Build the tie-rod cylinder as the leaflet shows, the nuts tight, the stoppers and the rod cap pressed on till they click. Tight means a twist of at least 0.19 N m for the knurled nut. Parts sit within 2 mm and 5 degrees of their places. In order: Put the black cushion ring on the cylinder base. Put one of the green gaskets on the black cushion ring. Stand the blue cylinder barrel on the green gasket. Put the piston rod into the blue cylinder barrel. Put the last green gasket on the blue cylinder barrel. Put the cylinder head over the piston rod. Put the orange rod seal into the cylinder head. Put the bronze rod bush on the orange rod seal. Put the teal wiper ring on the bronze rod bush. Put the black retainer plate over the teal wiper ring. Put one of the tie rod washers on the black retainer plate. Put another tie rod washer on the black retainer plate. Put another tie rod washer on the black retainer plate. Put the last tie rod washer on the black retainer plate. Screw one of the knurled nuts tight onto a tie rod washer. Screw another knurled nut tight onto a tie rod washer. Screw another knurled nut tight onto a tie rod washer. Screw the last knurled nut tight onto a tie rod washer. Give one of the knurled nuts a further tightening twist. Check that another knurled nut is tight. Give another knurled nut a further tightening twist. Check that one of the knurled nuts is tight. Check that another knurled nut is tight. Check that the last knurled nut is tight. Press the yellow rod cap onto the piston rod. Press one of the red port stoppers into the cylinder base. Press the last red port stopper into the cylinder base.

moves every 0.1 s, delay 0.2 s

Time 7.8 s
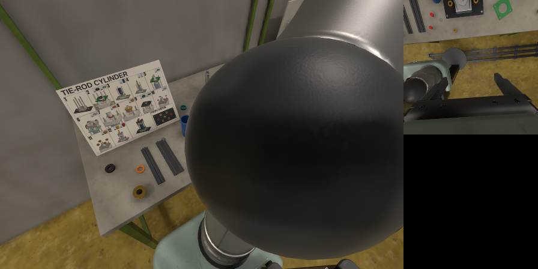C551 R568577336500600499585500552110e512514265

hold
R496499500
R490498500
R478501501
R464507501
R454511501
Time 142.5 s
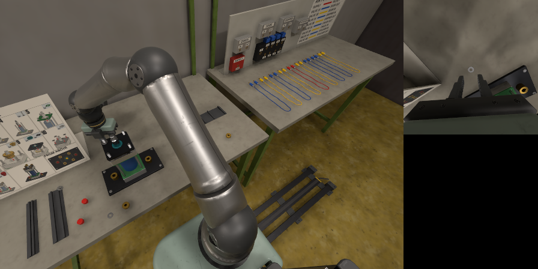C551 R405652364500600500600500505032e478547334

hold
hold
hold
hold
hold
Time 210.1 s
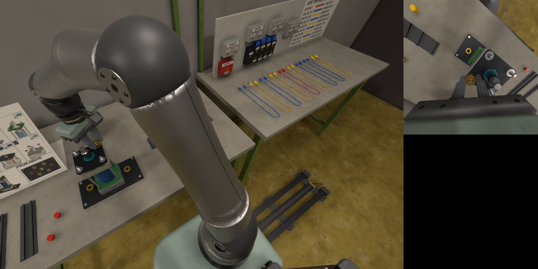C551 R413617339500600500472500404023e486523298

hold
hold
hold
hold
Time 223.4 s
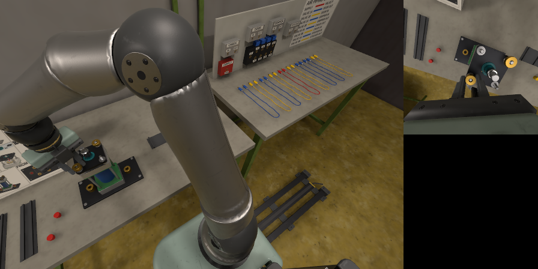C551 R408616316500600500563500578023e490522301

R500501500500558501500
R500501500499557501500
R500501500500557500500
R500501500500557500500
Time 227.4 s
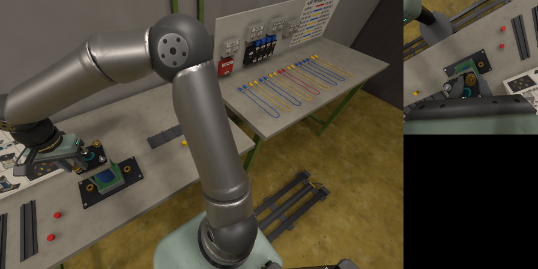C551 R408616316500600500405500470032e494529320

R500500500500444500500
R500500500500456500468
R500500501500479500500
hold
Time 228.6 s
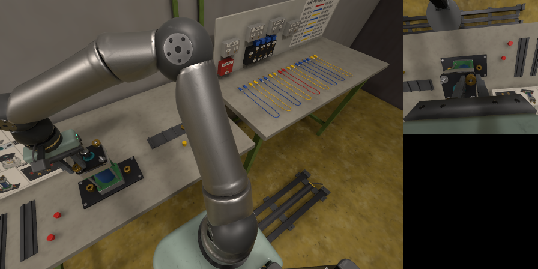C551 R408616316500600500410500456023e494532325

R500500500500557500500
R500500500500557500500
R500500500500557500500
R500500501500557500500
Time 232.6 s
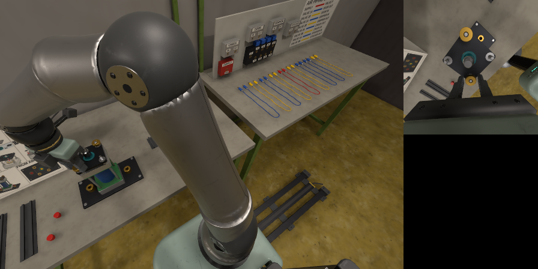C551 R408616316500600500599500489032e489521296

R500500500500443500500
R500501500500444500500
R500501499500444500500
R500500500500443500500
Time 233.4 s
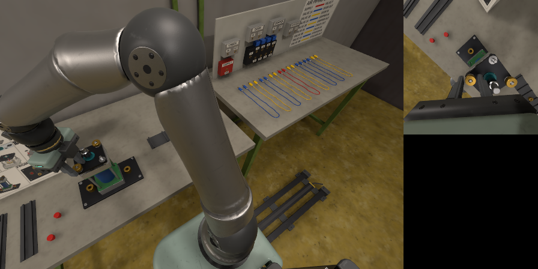C551 R408617316500600500496500600032e491523304

R500500500500443500500
R500500499500443500500
R500501500500444500500
R500501501500444500500e504509522
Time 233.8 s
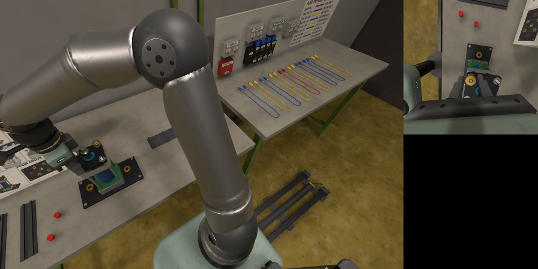C551 R408616316500600500421500562032e492525310

R500500500500443500500
R500500500500443500500
R500500499500444500500
R500500500500444500500
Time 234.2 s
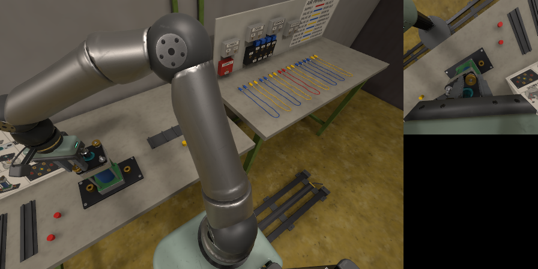C551 R408617316500600500402500480032e494528319

R500500500500443500500
R500500500500447500468e501519526
R500500500500467500500
hold
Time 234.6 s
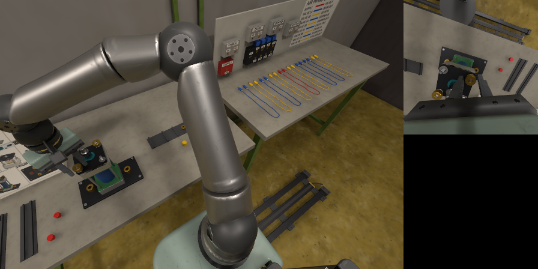C551 R408616316500600500451500413032e495534329

R500501500500499500500
R500501500500504500500
R500501500500524500500
R500501500500546500500
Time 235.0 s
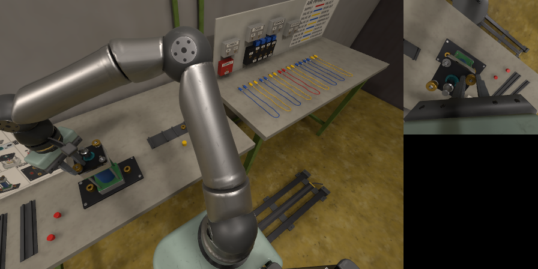C551 R408616316500600500468500405023e495538334

R500501500500556500500
R500501500500557500500
R500501500500556500500
R500501501500556500500
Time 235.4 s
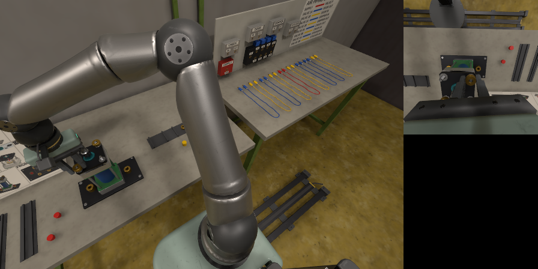C551 R408616316500600500415500447023e494532326

R500501501500557500500
R500501501500557500500
R500501501500557500500
R500501501500557500500e497495486
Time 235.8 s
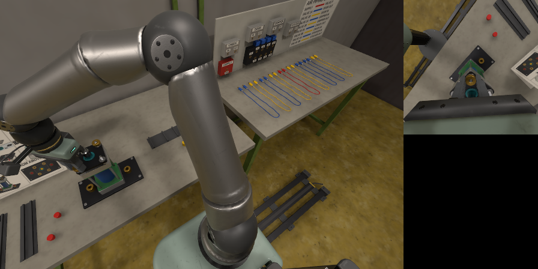C551 R408617316500600500404500530023e493527316

R500501501500557499500
R500500501500557499500
R500500501500556500500
R500500501500556500500
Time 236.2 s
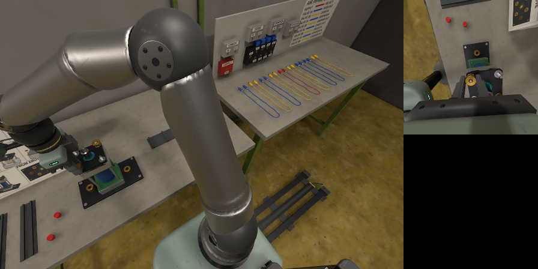C551 R408617316500600500461500592023e492524308

R500500501500557500500
R500500501500557500500
R500500500500556500500
R500500500500556500500
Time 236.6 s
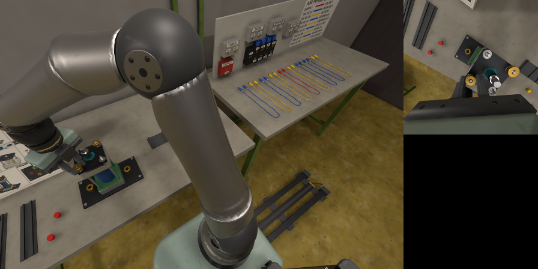C551 R408617316500600500545500590023e490522302

R500500500500557500500
R500500500500557500500
R500500500500557500500
R500500500500557500500
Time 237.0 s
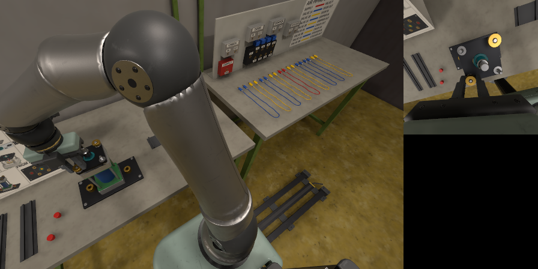C551 R408617316500600500597500525023e489521298

R500500500500557500500
R500500500500556500500
R500500500500556501500
R500500500500557501500e499500497
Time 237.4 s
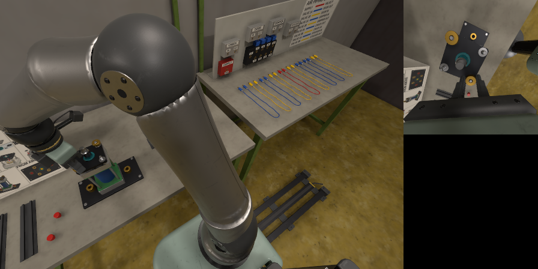C551 R408617316500600500581500442023e488521294

R500500501500557500500
R500500501500553500500
R499500501500532500500
R499500501500511500500
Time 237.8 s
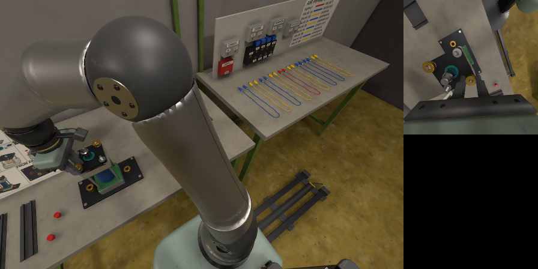C551 R408617316500600500510500400023e487521292

hold
hold
R499500501500500500515
R499500501500500500509
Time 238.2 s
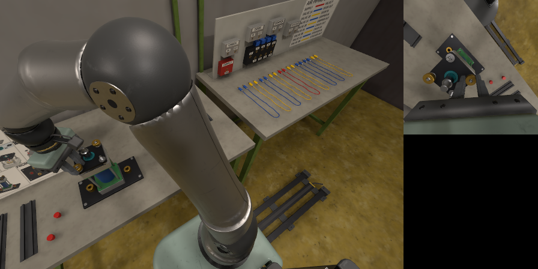C551 R408617316500600500490500400023e487521291

R500500500
hold
R500500500500495500500
R500500500500476500500
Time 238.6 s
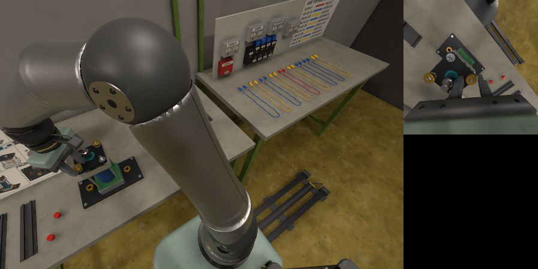C551 R408617316500600500490500400032e487521291

R500500500500455500500
R500500500500445500500
R500501500500443500500
R500500500500443500500
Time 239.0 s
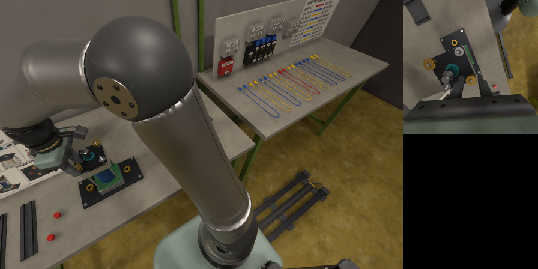C551 R408617316500600500536500407032e487521292

R500500500500443500500
R500500500500443500500
R500500500500443500500
R500500500500444500500
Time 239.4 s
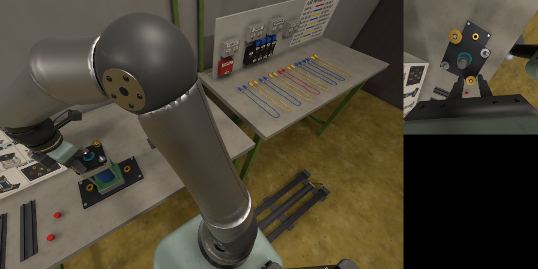C551 R408617316500600500595500467032e488521295

R500500500500443500500e503502512
R500500500500443500500
R500500501500444500500
R500500500501443500500
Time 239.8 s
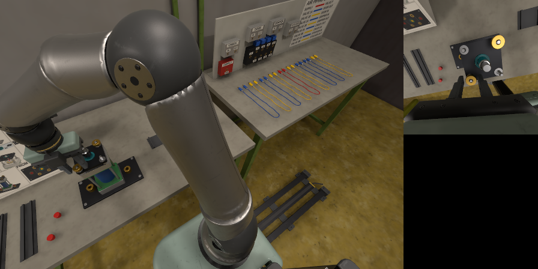C551 R408617316500600500586500551032e489522298

R500500500501443500500
R501500500500443499500
R500501500500443499500
R500501500500443500500e503504515
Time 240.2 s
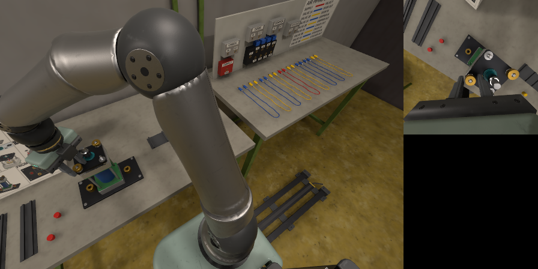C551 R408617316500600500517500599032e491522302

R500500499500444500500
R500500500500444500500
R500500500500443500500
R500500500500443500500e504508520
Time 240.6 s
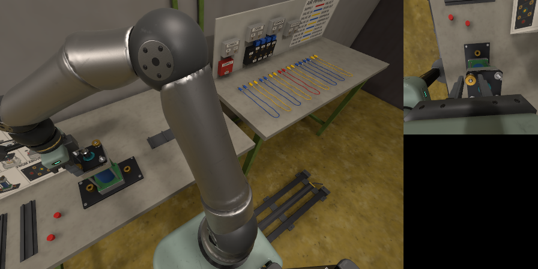C551 R408617316500600500436500577032e492524308

R500500500500443500500
R500501500500444500500
R500501500500444500500
R500500500500443500500
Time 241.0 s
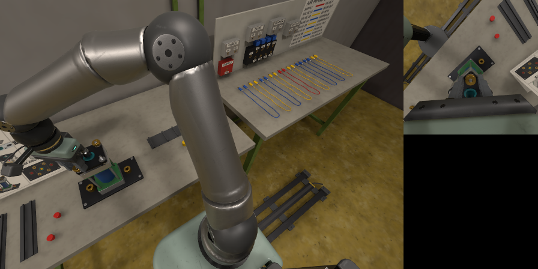C551 R408617316500600500400500501032e493527317

R500500500500443500500
R500500499500444500500e501518527
R500500500500448500468
R500500501500467500500
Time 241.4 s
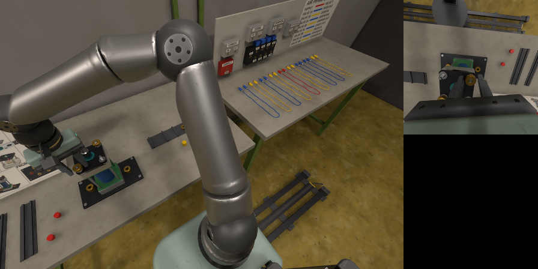C551 R408617316500600500434500425032e494533326

hold
hold
R500501500500504500500
R500501500500524500500
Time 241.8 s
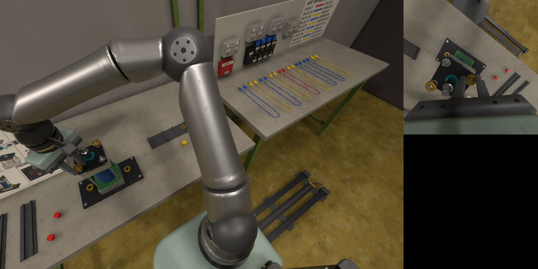C551 R408617316500600500469500405023e495538334

R500501500500546500500
R500501500500555500500
R500501500500557500500
R500501500500557500500
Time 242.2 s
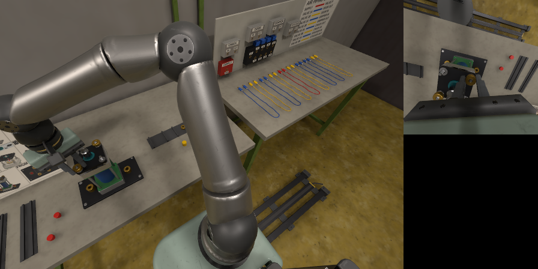C551 R408617316500600500430500429023e494534329

R500501500500556500500
R500500500500557500500
R500500500500557500500
R500500500500556499500
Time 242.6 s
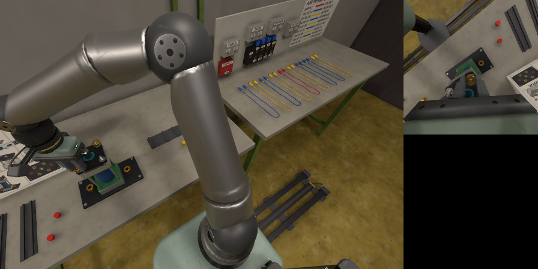C551 R408617316500600500400500507023e494528318

R500500500500556499500e496495486
R500500500500557500500
R500500500500557500500
R500500500500557500500
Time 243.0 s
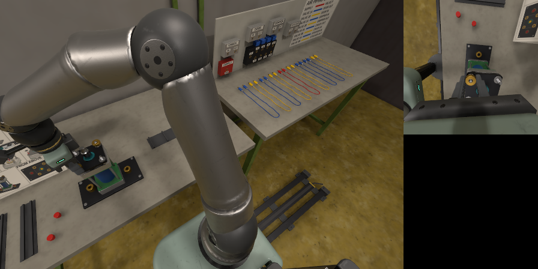C551 R408617316500600500441500580023e492524309

R500500500500557500500
R500500501500557500500
R500500501500556500500
R500500501500556500500
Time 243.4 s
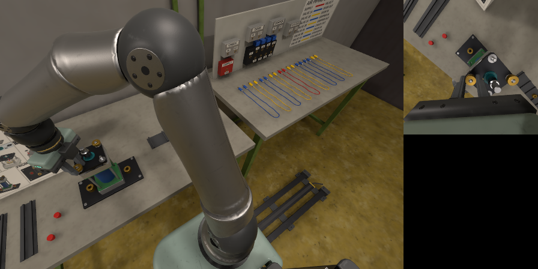C551 R408617316500600500523500597023e491523303

R500500501500557500500
R500500501500557500500
R500500501500557500500
R500500501500557500500
